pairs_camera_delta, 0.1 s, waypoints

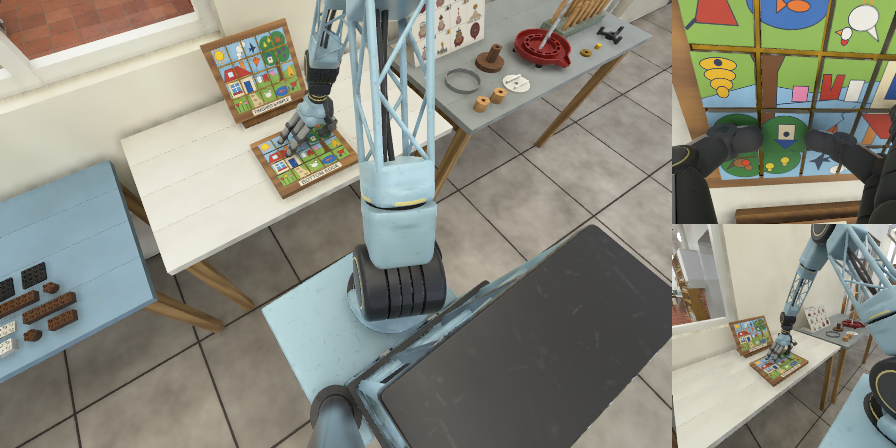R -81 -310 1030, -14 43 89, -84 42 -33, 39, tips 0 -32 158, 30 112 167, 0 30 160, -30 112 166. Camera 804, 0 -46 -89

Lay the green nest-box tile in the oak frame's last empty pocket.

grip=+4 thumb thumb_x=+0 thumb_y=-2 thumb_z=+0 index index_x=+0 index_y=+0 index_z=+0 middle middle_x=+0 middle_y=+2 middle_z=+0 ring ring_x=+0 ring_y=+0 ring_z=+0
